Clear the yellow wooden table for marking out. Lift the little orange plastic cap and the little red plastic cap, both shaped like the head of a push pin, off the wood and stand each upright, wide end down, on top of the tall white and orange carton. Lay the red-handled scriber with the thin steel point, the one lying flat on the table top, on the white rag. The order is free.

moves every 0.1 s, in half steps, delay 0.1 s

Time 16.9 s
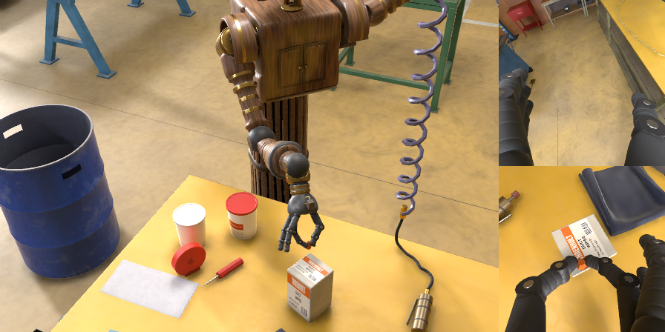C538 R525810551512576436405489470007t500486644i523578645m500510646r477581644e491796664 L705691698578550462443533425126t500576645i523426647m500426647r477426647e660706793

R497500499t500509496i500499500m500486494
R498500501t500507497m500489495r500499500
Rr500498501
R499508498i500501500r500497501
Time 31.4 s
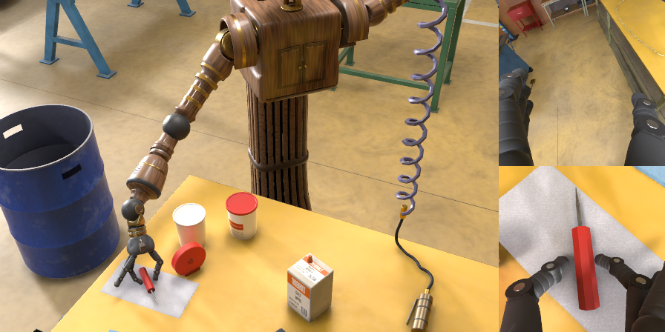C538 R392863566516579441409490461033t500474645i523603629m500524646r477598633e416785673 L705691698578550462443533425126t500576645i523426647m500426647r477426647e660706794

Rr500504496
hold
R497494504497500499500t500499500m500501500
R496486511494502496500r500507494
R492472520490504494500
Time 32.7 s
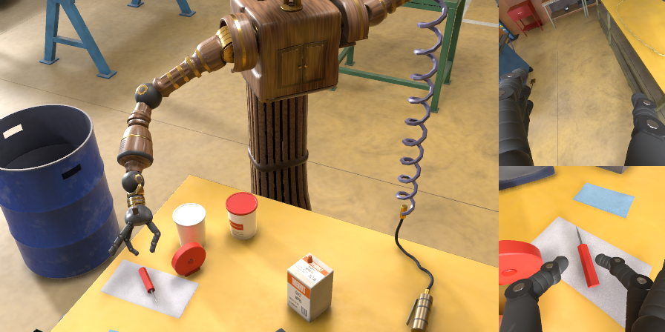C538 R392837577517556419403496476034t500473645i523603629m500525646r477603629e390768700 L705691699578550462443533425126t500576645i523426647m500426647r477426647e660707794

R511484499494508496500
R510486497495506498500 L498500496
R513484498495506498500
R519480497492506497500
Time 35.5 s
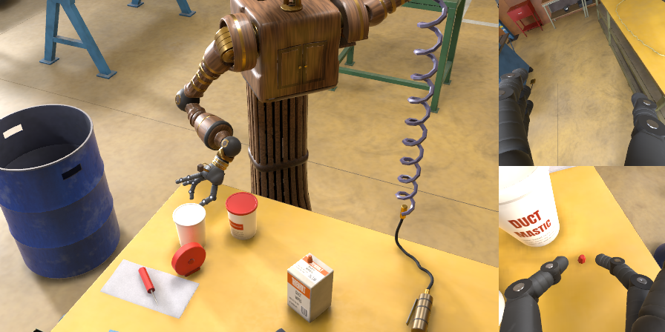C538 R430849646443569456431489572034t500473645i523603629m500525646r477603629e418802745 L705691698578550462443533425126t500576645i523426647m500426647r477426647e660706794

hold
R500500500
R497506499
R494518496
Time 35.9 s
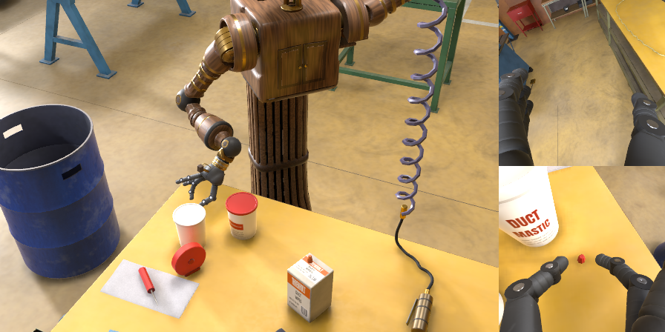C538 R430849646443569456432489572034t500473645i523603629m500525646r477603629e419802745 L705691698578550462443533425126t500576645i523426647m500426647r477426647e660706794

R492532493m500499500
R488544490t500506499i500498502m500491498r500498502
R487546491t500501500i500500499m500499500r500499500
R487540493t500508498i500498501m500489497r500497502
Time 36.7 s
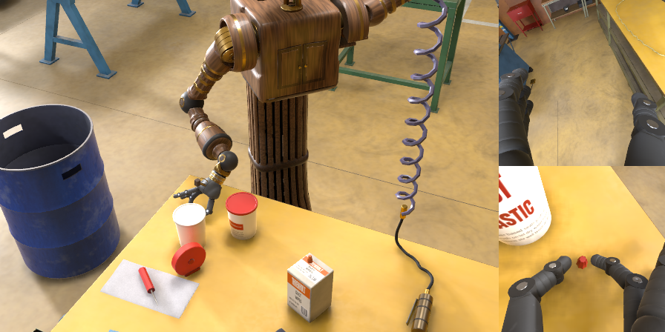C538 R426863643443569456432489572023t500478645i523600631m500519646r477602629e422804744 L705691698578550462443533425126t500576645i523426647m500426647r477426647e660706794

Rt500505500m500495500
R500500500t500505500m500495500
Rt500505500
Rt500505500m500495500
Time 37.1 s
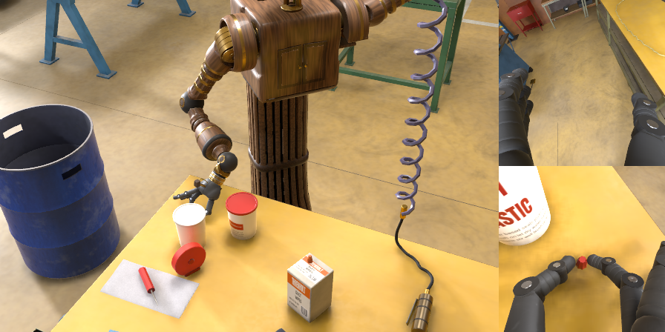C538 R426864643443569456432490572013t500483645i523598633m500514647r477603629e422804744 L705691698578550462443533425126t500576645i523426647m500426647r477426647e660706793

Rt500505500m500495500 L499500503
Rt500504498i500504496m500493497r500499501
Rt500511495i500501499m500483491r500495505 L499498498
Rt500517491i500498501m500474485r500494505
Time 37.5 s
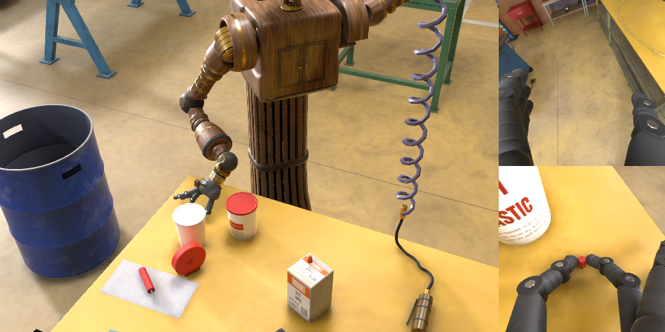C538 R426864643443569456431490572009t500485645i523598633m500512647r477602629e422804744 L705691699578550462443533425126t500576645i523426647m500426647r477426647e660707794

Rt500518491i500496503m500474485r500494505
R500496500t500518491i500495503m500474486r500494505
R505480502500498500500i500497502r500494505
R508462503500496500500i500499501r500493505
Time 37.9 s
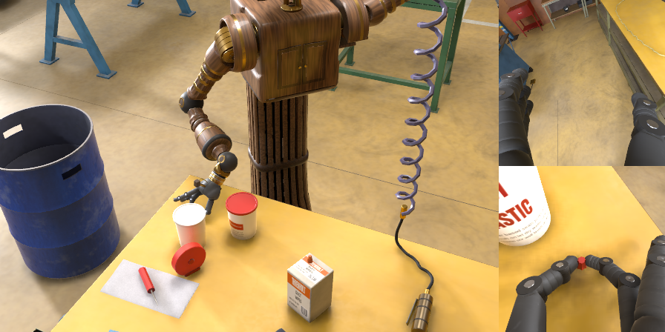C538 R426863643443569456432489572007t500487644i523589640m500511646r477596635e422804744 L705691698578550462443533425126t500576645i523426647m500426647r477426647e660706794

R514442502498494501500
R519426497498492501500
R524412494500490500500i500501499r500496502
R531406486500490500500
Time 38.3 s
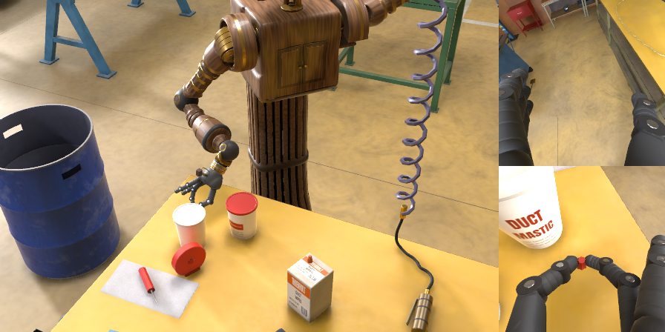C538 R430849643445568452428490568006t500487644i523589640m500511646r477589640e417801743 L705691698578550462443533425126t500576645i523426647m500426647r477426647e660706794

R540410477499490503500r500495503
R547416465499488503500r500495503
R553426453500486500500 L502500499
R555438441499486498500
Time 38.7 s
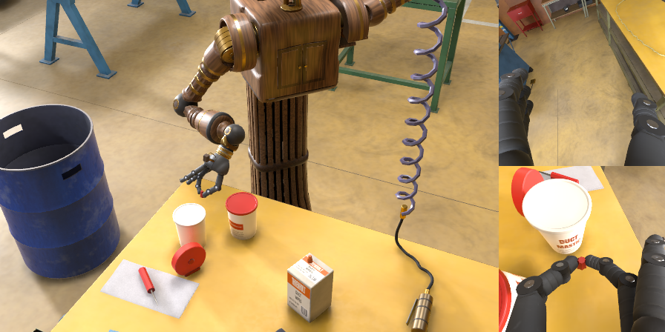C538 R441828635450568446421490561006t500487644i523585643m500511646r477583643e419805734 L705691698578550462443533425126t500576645i523426647m500426647r477426647e660706794

R557452431501486497500
R559462425502486499500
R561470422502486499500
R562476419501484497500
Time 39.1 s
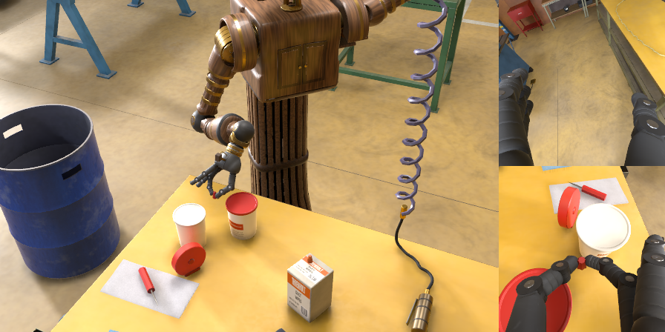C538 R452820621456569443416490553006t500487644i523585643m500511646r477582644e434814723 L705691698578550462443533425126t500576645i523426647m500426647r477426647e660706794

R560478420501484497500 L501500502
R559480423501486497500
R561482422501486497500 L497498504
R564484418502486499500 L500500500
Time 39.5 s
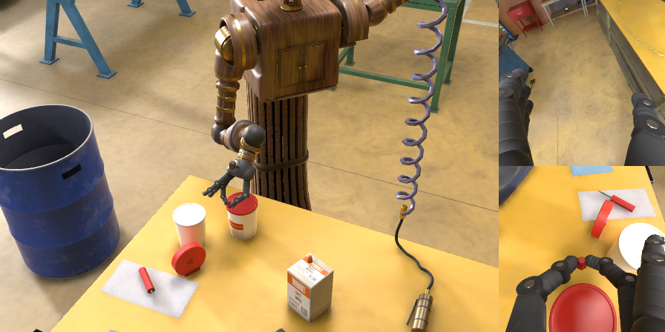C538 R465816604463571440410491543006t500487644i523585643m500511646r477582644e455818708 L705691698578550462443533425126t500576645i523426647m500426647r477426647e660706793

R566484417500486500500
R567484419500486500500
R564484423502486499500
R561484422499486498500
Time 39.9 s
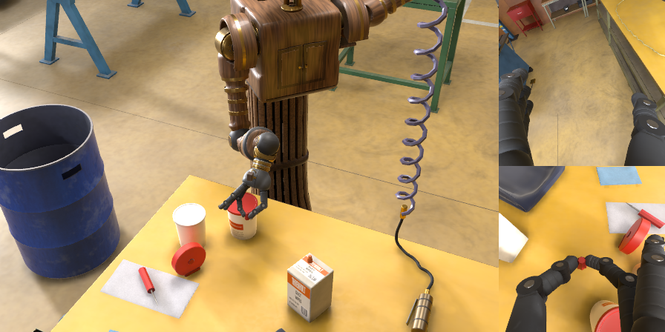C538 R480812586470572437406490534006t500487644i523585643m500511646r477582644e472816694 L705691698578550462443533425126t500576645i523426647m500426647r477426647e660707793

R560484423499488498500
R560486423500488500500
R563486421500486500500
R566488422500486500500
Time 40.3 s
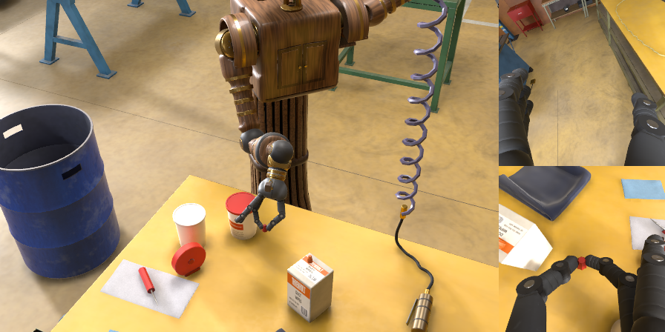C538 R496809566477572435403490523006t500487644i523585643m500511646r477582644e486806676 L705691698578550462443533425126t500576645i523426647m500426647r477426647e660706793

R567490424499486498500
R568494425499484498500
R568498425500484500500
R568502430500486500500
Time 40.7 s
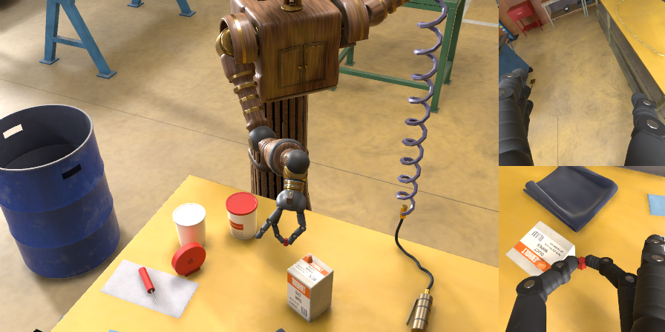C538 R509807551483572433401489514006t500487644i523585643m500511646r477582644e492798667 L705691698578550462443533425126t500576645i523426647m500426647r477426647e660706793

R563508439500488500500
R554510448500488500500
R542510463499490498500
R525508478499494498500
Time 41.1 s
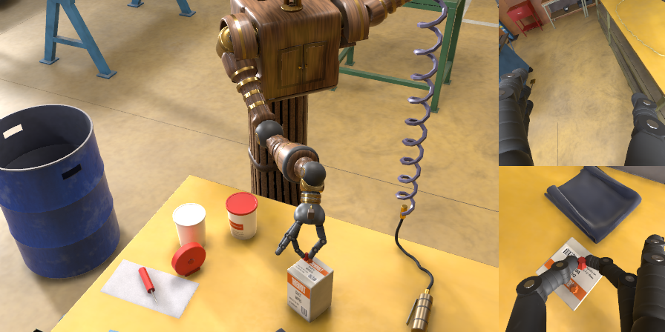C538 R523809538489573432401488504006t500487644i523585643m500511646r477582644e498785657 L705691698578550462443533425126t500576645i523426647m500426647r477426647e660706793

R509506491
hold
hold
hold
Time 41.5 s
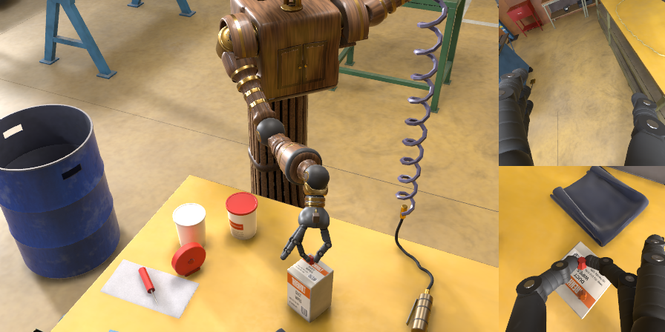C538 R525810536490572432401489503006t500487644i523585643m500511646r477582644e500781654 L705691698578550462443533425126t500576645i523426647m500426647r477426647e660706793

hold
R500518496
R498534492 L499498503
R496540488
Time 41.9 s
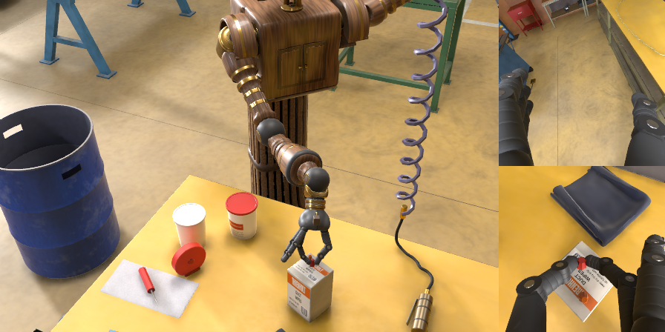C538 R526813535490573432401489503006t500487644i523585643m500511646r477582644e500781654 L705691698578550462443533425126t500576645i523426647m500426647r477426647e660707794

R495540485
R494532488
R496520493
R499508498
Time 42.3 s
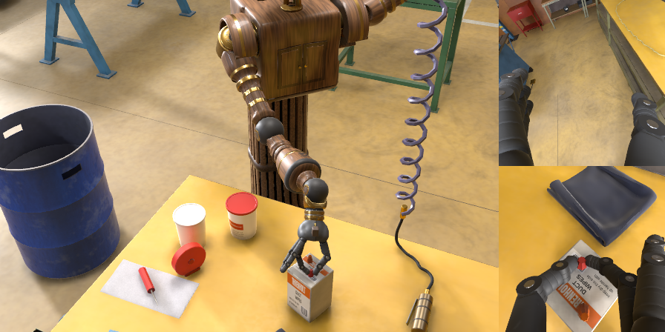C538 R525821532490573432401489503006t500487644i523585643m500511646r477582644e499778652 L705691698578550462443533425126t500576645i523426647m500426647r477426647e660705794

Rt500514494i500503498m500480491
R501498502t500505498i500501499m500493497
R503500501t500499500i500501500m500501500 L498500505
Rt500498500m500502500
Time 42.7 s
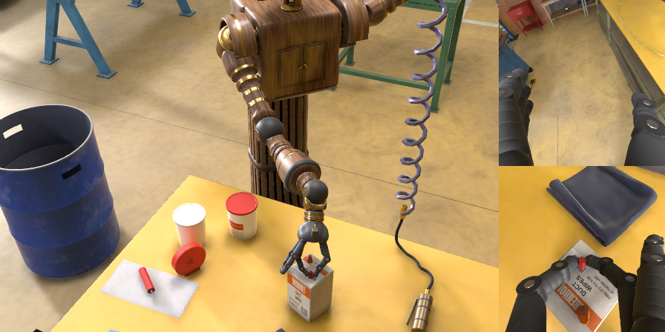C538 R525821532490572432401489503008t500486644i523583644m500512646r477582644e499778652 L705691698578550462443533425126t500576645i523426647m500426647r477426647e660706794

Rt500497500i500502499m500502500
Rt500496500m500503500 L500498500
Rt500494500i500509494m500505500r500510494
Rt500496500i500508495r500515490
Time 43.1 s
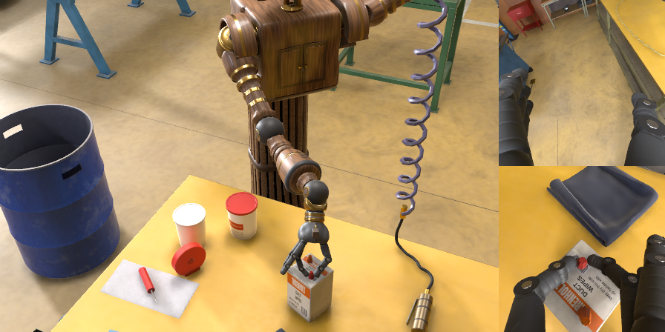C538 R525821532490573432401489503015t500483645i523586642m500515646r477582644e499778652 L705691698578550462443533425126t500576645i523426647m500426647r477426647e660707793

R498498501i500512491r500515490
Rt500499500i500507495m500502500r500510492
Ri500507494r500507494
Ri500506495r500504496
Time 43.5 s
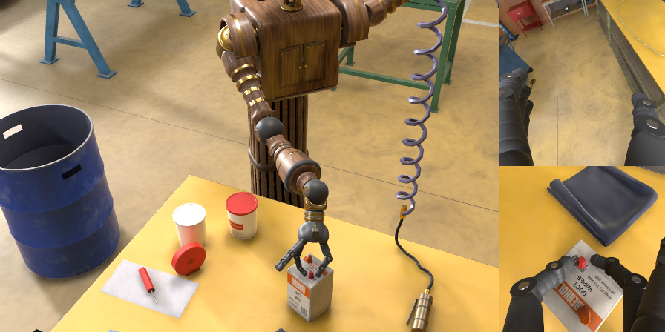C538 R525821532490573432401489503022t500480645i523597634m500519646r477598633e499778652 L705691698578550462443533425126t500576645i523426647m500426647r477426647e660706794

Ri500505495r500507494
hold
Rr500504496
Ri500504496
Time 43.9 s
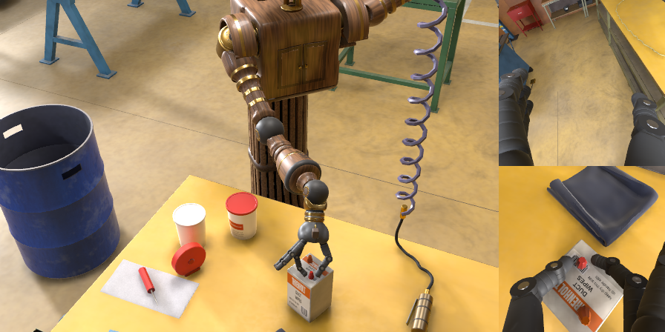C538 R525821532490573432401489503022t500479645i523599633m500519646r477603629e499778652 L705691698578550462443533425126t500576645i523426647m500426647r477426647e660706794

Ri500504496
Ri500504496 L499498503
R497496504i500504496
R499498503i500504496
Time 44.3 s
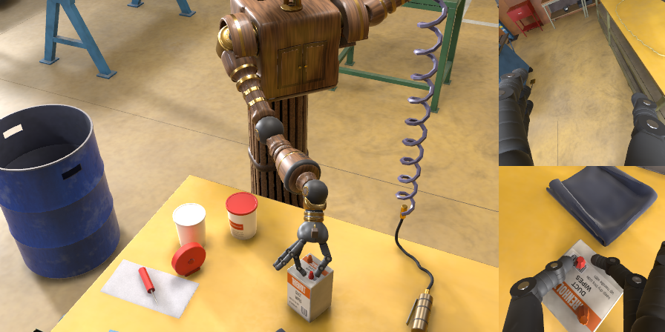C538 R525821533490572432401489503022t500479645i523599633m500519646r477602629e499778652 L705691698578550462443533425126t500576645i523426647m500426647r477426647e660706793

Ri500504496 L500500500
hold
hold
R498484505t500494500m500506500
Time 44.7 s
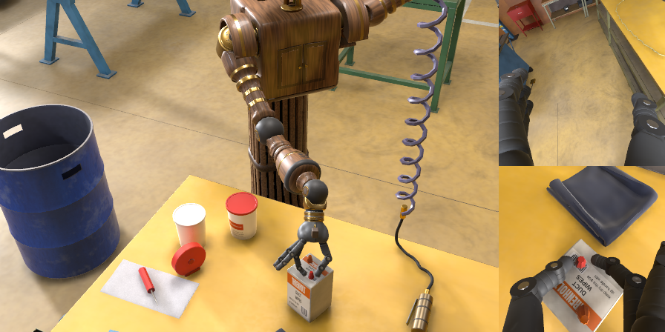C538 R525821533490573432401489503022t500479645i523598633m500519646r477602629e499778652 L705691698578550462443533425126t500576645i523426647m500426647r477426647e660706793

R497466513i500504496
R499450521
R504438529m500502500
R507430546
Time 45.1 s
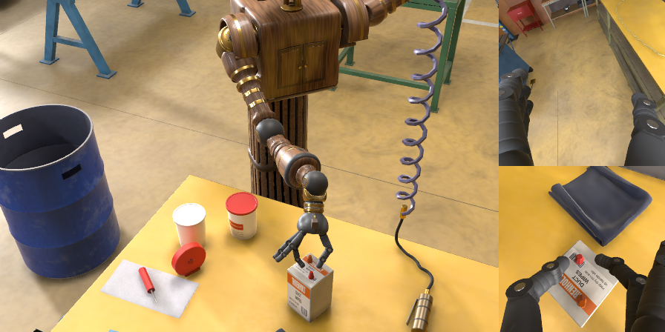C538 R525811537490572432401489503033t500474645i523598633m500525647r477602629e499783655 L705691698578550462443533425126t500576645i523426647m500426647r477426647e660706794

R509426558t500495500i500504496m500504500
R507434559t500487500m500512500
R507446553t500479500m500520500
R505462540t500474500m500525500
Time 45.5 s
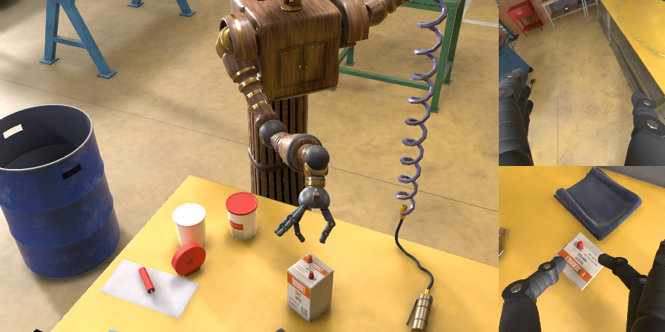C538 R526798548491572432401490503047t500467645i523598633m500532647r477602629e502787661 L705691698578550462443533425126t500576645i523426647m500426647r477426647e660706794

R505474527t500473500i500504496m500528500
R502488513t500470500m500528500
Rt500479500m500522499
R500500500t500487500m500513499
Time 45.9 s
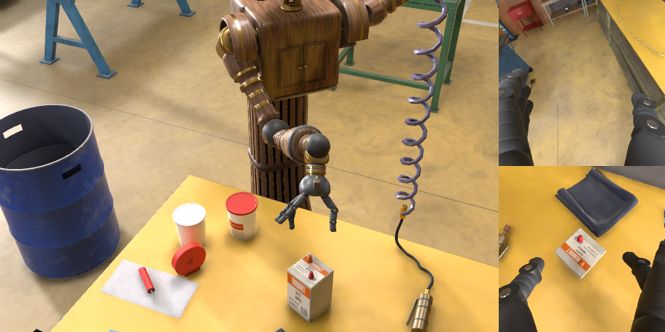C538 R527794553490572432401489503112t500436646i523598634m500566647r477602629e504789664 L705691698578550462443533425126t500576645i523426647m500426647r477426647e660706794

R500498500t500493499i500504496
Rt500495499
hold
R502500499
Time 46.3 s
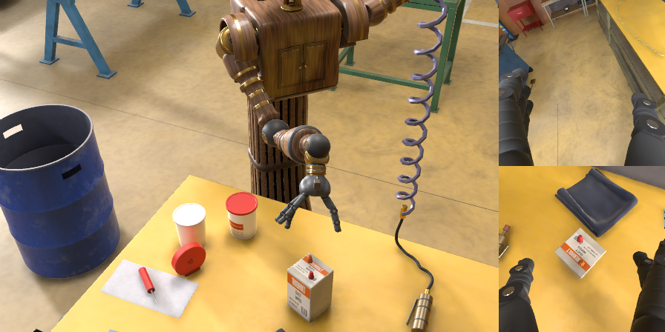C538 R527794552490573432401489503126t500426645i523597634m500574646r477602629e505789664 L705691698578550462443533425126t500576645i523426647m500426647r477426647e660706794

hold
R502498499i500504497
hold
hold
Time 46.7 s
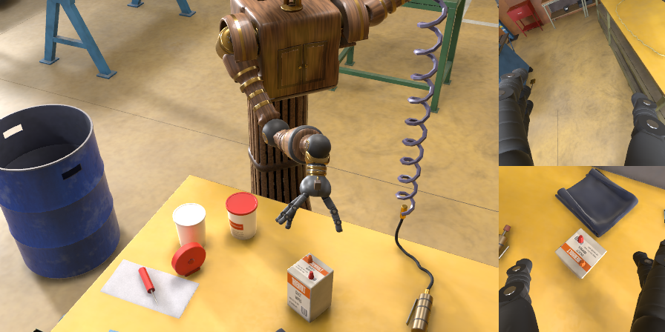C538 R528793552490573432401489503126t500424645i523599633m500574646r477602629e505789664 L705691698578550462443533425126t500576645i523426647m500426647r477426647e660706794

Ri500504496
hold
Ri500504497
Ri500503498
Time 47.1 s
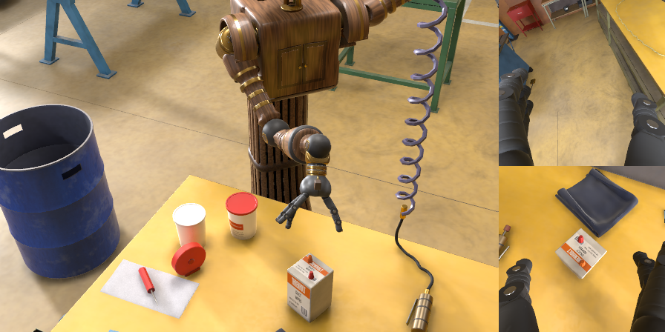C538 R528793552490573432401489503126t500424645i523599632m500574646r477602629e505789664 L705691698578550462443533425126t500576645i523426647m500426647r477426647e660706794

Ri500504497
Ri500501499 L499498503
hold
hold
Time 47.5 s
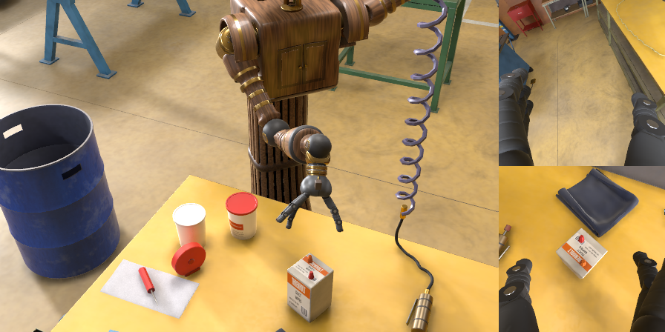C538 R528793552490572432401489503126t500424645i523602629m500574646r477602629e505789664 L705691699578550462443533425126t500576645i523426647m500426647r477426647e660706794

hold
hold
hold
hold
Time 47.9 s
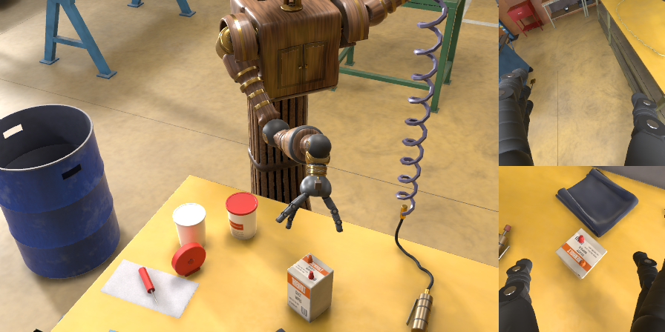C538 R528794552490573432401489503126t500424645i523602629m500574646r477602629e505789664 L705691698578550462443533425126t500576645i523426647m500426647r477426647e660706794

hold
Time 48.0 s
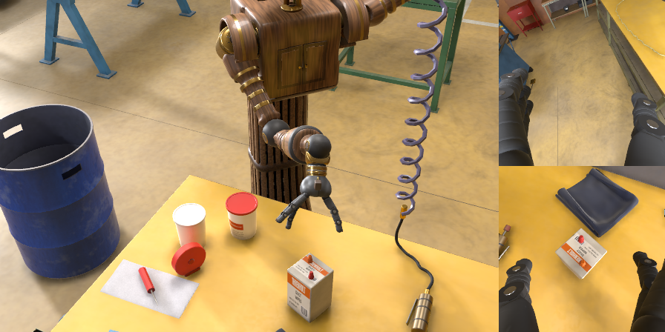C538 R528794552490573432401489503126t500424645i523602629m500574646r477602629e505789664 L705691698578550462443533425126t500576645i523426647m500426647r477426647e660706794

L499500503
R500500500
hold
hold
L500498500
hold
hold
hold
hold
hold
hold
hold
hold
hold
R499498503
hold
hold
hold
L500500500
hold
hold
hold
R496498502
hold
hold
hold
hold
hold
hold
hold
hold
hold
hold
hold
hold
hold
hold
hold
hold
hold
hold
hold
hold
R499498503 L499498503
hold
hold
hold
hold
hold
R498498501
L498498501
L499500503
hold
L500500500
hold
hold
L498498501
hold
hold
hold
hold
hold
hold
R498498501
hold
R499498503 L499498503
R504500498
L502500499
R502500499
hold
hold
R496498502
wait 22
L499498503
hold
hold
R497500499
hold
hold
L499500503
hold
L500500504
hold
hold
R500500500
hold
hold
hold
hold
hold
hold
hold
hold
hold
hold
R499498503
hold
hold
hold
hold
hold
hold
R498498501 L498498501
hold
hold
R500500500 L500500500
done
